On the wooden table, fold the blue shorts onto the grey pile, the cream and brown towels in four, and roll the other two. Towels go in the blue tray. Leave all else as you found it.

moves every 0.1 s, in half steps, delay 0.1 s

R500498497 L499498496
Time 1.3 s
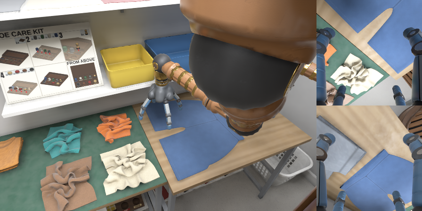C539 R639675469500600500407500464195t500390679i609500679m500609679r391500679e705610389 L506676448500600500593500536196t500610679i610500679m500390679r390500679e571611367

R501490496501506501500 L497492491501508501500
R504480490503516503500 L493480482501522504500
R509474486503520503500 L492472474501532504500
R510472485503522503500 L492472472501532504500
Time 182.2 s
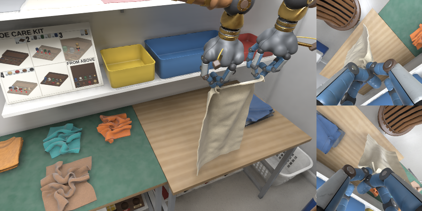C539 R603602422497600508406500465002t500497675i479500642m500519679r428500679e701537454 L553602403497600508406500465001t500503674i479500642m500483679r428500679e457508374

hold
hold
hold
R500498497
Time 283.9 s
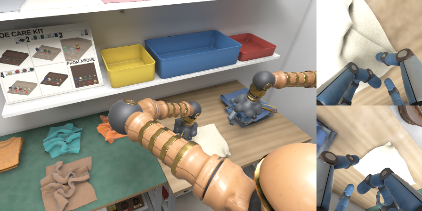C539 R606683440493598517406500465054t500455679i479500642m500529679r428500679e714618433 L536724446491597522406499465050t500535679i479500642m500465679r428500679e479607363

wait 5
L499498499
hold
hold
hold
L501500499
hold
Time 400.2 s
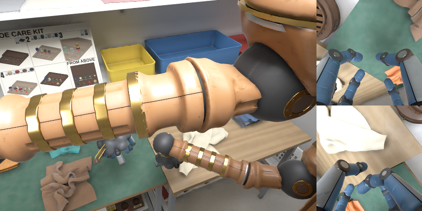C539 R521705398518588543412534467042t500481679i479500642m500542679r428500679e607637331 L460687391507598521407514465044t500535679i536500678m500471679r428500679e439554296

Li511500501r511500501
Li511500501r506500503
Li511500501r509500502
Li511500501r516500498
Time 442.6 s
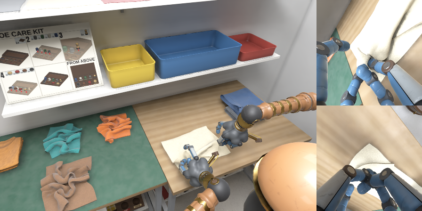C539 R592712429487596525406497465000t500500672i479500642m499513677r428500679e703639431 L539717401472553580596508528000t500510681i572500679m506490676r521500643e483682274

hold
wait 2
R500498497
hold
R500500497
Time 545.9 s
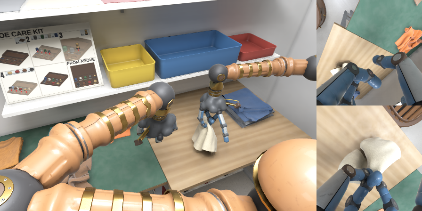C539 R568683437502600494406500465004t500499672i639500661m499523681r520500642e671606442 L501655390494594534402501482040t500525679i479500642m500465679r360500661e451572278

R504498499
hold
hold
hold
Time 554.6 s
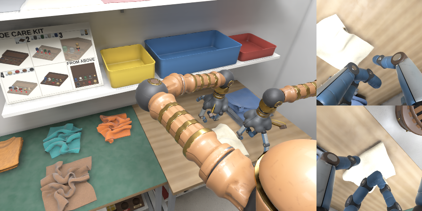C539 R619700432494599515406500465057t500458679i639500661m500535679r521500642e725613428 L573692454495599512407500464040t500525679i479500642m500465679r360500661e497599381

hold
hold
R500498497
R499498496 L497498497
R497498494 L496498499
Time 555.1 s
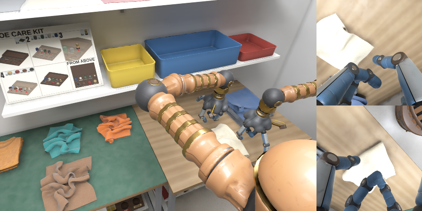C539 R619700432494599514406500465057t500458679i639500661m500535679r521500642e726613428 L573692454495599513407500464040t500525679i479500642m500465679r360500661e497599381

hold
hold
hold
Lt500490500i509500511m500492499r509500506
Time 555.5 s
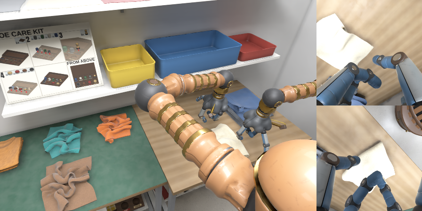C539 R619700431494599514406500465057t500458679i639500661m500535679r521500642e725613428 L573692454495599513407500464040t500525679i479500642m500465679r360500661e497599380

Li510500512r513500509
Lt500490500i510500512m500491500r515500509
Lt500495500i511500512m500489501r515500509
Li512500511m500489501r516500508
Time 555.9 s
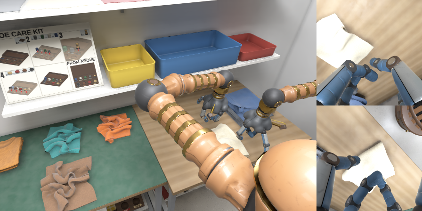C539 R619700431494599514406500465057t500458679i639500661m500535679r521500642e725613428 L573692454495599513407500464038t500514679i489500654m500457678r374500669e497599380

Li511500509m500489501r516500507
Li510500506m500489500r516500506
Li510500506m500489500r517500506
Li510500506r517500505
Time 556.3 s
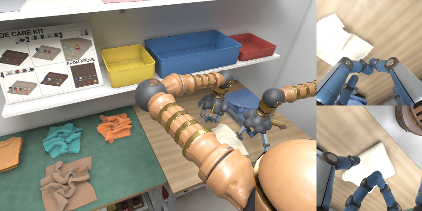C539 R619700431494599514406500465057t500458679i639500661m500535679r521500642e725613428 L573692454495599513407500464050t500513679i501500665m500444679r393500678e497599380

Li511500505m500496500r517500504
Li510501504r517500503
Li510501504r517500502
Rt500484500i496500503m500493501r495500508 Li511500504r517500501
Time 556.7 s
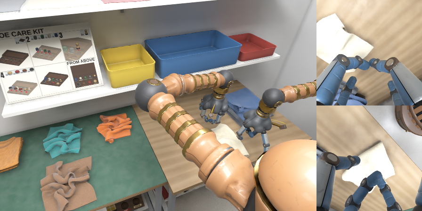C539 R619700431494599514406500465057t500458679i639500661m500535679r521500642e725613428 L573692454495599513407500464055t500513679i513500670m500438679r413500683e497599380

Ri487500509r490500512 Li511500504r517500501
Rt500483500i485500510m500493501r490500512 Li511500504r517500500
Ri485500509m500493500r489500512 Li511500503r517500499
Ri484500508m500493500r488500511 Li511500502r517500498
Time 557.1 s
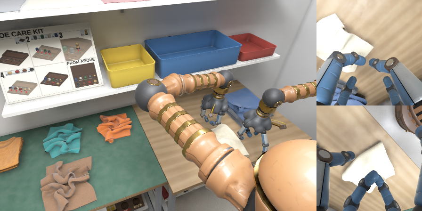C539 R619700431494599514406500465068t500440679i627500669m500528680r512500654e725613428 L573692454495599513407500464055t500513679i526500675m500438679r434500684e497599380

Ri484500507m500493500r489500509 Li511500502r517500497
Ri484500507m500493500r490500507 Li511500502r516500497
Ri483500506m500493500r490500506 Li512500502r516500496
Ri483500505m500492499r490500505 Li510500501r516500495
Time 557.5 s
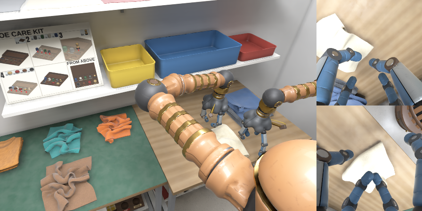C539 R619700431494599514406500465063t500438679i609500678m500520681r499500665e725613428 L573692454495599513407500464055t500513679i539500678m500438679r454500681e497599380

Ri483500504m500493498r490500505 Li507500501r515500495
Ri483500503r490500504 Lr515500494
Ri483500502r490500504 Lr515500493
Ri483500502r489500504 Lr514500493
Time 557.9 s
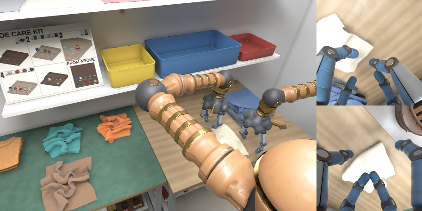C539 R619700431494599514406500465055t500438679i588500683m500513679r487500670e725613428 L573692454495599513407500464055t500513679i547500679m500438679r473500674e497599380

Ri483500501r489500504 L501502499r514500492
R496506496501502501500i483500500r489500504 L516512504494500500500r513500491
R493514496503504506500i483500499r489500503 L534522512487498498500r512500492
R492516497503504506500i483500499r489500503 L541526516487496498500r511500493
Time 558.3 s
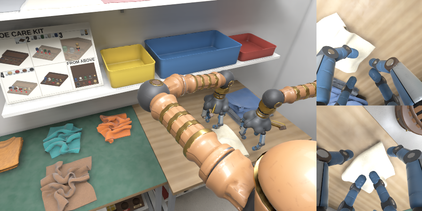C539 R618701431493599515406499466055t500438679i567500684m500513679r474500675e725613428 L575694455495599510407499464055t500513679i547500679m500438679r490500664e499601382

R493516496503504506500i483500498r489500502 L541526516487496498500r510500495e558524530
R492516494503504506500i484500497r489500502 L538526516486498500500r509500495e562522529
R490514493503506506500i484500496r489500502 L538524516486498500500r509500494e568530529
R492514494503506506500i484500496r490500501 L538526516487498498500r509500493e568530526
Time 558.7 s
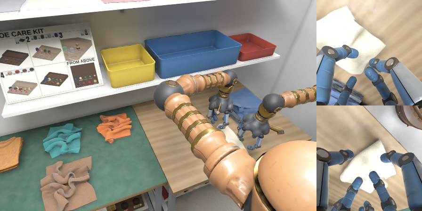C539 R617705431490598517405495469055t500438679i547500682m500513679r461500678e726618427 L585701459496600498407496462055t500513679i547500679m500438679r501500658e512606389

R492516494503504506500i484500495 L538526516487496498500r509500493
R493516496503504506500i485500494 L539526517489496500500r509500494
R493514496503504506500i485500494 L541528516489498500500r508500494
R492514494503504506500i486500493 L541526516487498498500r508500493
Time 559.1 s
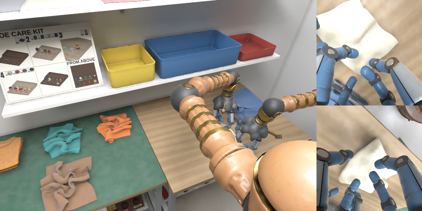C539 R615709430486597519404492473055t500438679i528500675m500513679r453500679e727623426 L594707463497599487408492461055t500513679i547500679m500438679r512500650e527613394

R492514494501504504500i486500492 L535524513489498500500r507500493
R494508494i486500492 L520514506494498500500
R497502497501502501500i487500491
R497498497i488500491 L497496497
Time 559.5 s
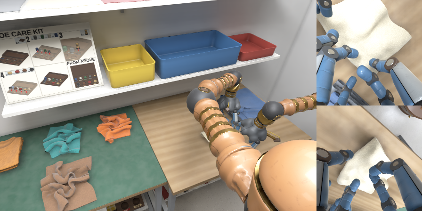C539 R614711430484597520404489475055t500438679i511500666m500513679r453500679e727627425 L600712466498598479409489460055t500513679i547500679m500438679r520500643e542618397

Ri489500492
R500500497i490500493 L499500499
R499508496i491500494 L499508501
R496516493i491500494e491506503 L500516503
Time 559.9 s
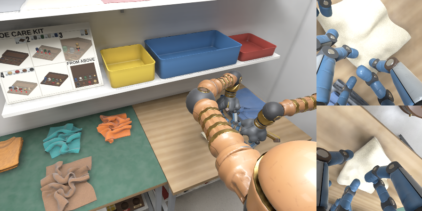C539 R614712430484596521404489475055t500438679i498500657m500513679r453500679e727627424 L600712466498598480409490460055t500513679i547500679m500438679r520500642e542618397

R494520489i491500494 L500520503
R494520489i492500494 L499520501
R496512493i492500493
Ri492500493 L497500497
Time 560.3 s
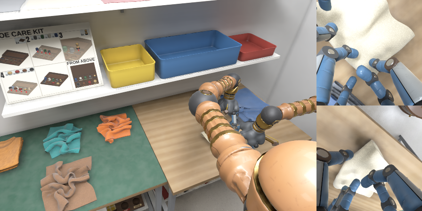C539 R613716428484596521404489475055t500438679i488500650m500513679r453500679e726630425 L600717467498598480409490460055t500513679i547500679m500438679r520500642e545621397

Ri493500493
hold
R500500497 L500500497
R500510497 L500510497e514502500
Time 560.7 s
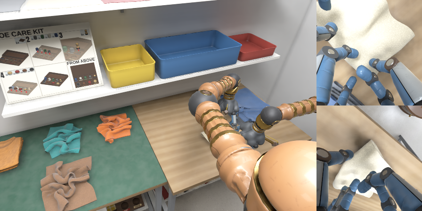C539 R613716428484596521404489475055t500438679i480500643m500513679r453500679e726630425 L600717467498598480409490460055t500513679i547500679m500438679r520500642e545621397

R499522499 L499520496
R499526499 L497524497
R500524497 L500524497
R499514496 L500514497
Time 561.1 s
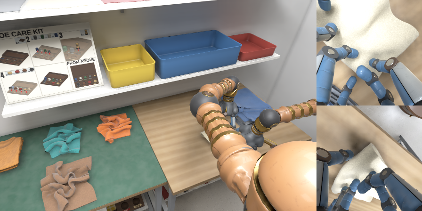C539 R613721428484596521404489475055t500438679i480500642m500513679r453500679e725633424 L600721467498598480409490460055t500513679i547500679m500438679r520500642e546623397

hold
L499500496
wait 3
R500498500
hold
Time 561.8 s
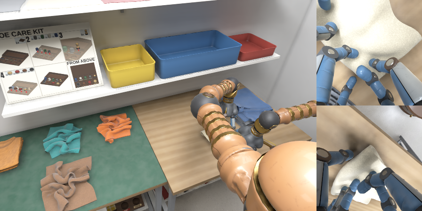C539 R613723428484596521404489475055t500438679i480500642m500513679r453500679e725634423 L600723467498598480409490460055t500512679i547500679m500438679r520500642e547624396

R499498499
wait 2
R499502499 L499502496
L500504497
hold
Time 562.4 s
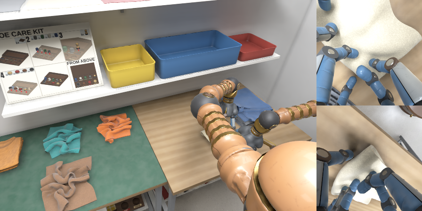C539 R613723428484596521404489475055t500438679i480500642m500513679r453500679e725634423 L600723467498598480409490460055t500512679i547500679m500438679r520500642e547624396

R500500497
hold
hold
hold
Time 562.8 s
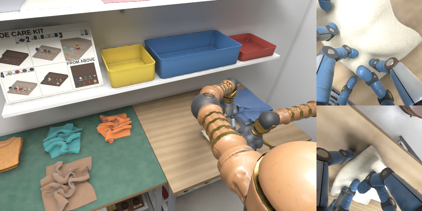C539 R613723428484596521404489475055t500438679i480500642m500513679r453500679e725634423 L600723467498598480409490460055t500512679i547500679m500438679r520500642e547624396

R499500499 L499502496
R499502499 L499504496
hold
L500504497
hold
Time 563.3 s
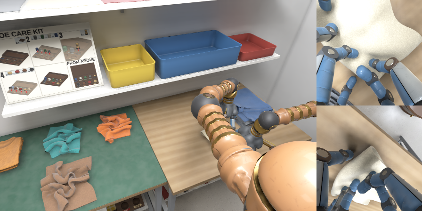C539 R613724428484596521404489475055t500438679i480500642m500512679r453500679e725635423 L600724467498598480409490460054t500512679i547500679m500438679r520500642e547625396

hold
R500500497
R499502499 L499502496
R497504497 L499504496
hold
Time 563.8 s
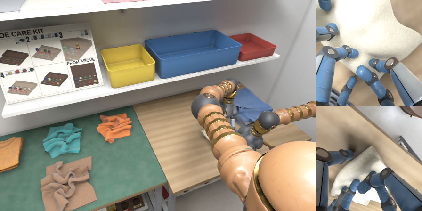C539 R613724428484596521404489475055t500438679i480500642m500512679r453500679e725635423 L600724467498598480409490460054t500512679i547500679m500438679r520500642e547625396

L500504497
hold
hold
R500502497
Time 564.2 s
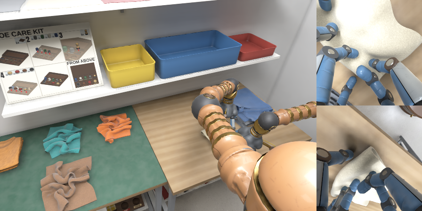C539 R613724428484596521404489475054t500438679i480500642m500512679r453500679e725635423 L600724467498598480409490460054t500512679i547500679m500438679r520500642e548625396

R500504497
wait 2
R499502499
R499504499
R499504499
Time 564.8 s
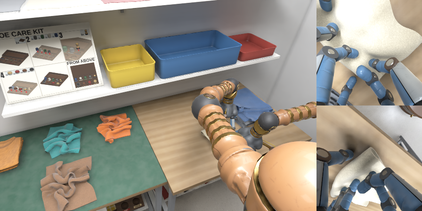C539 R613725428484596521404489475054t500438679i480500642m499512678r453500679e725635423 L600724467498598480409490460054t500512679i547500679m500438679r520500642e548625396

Rt500501499
Rt500502499
Rt500503498
Rt500503499
Rt500500501
R501500499t500498501 L500504497
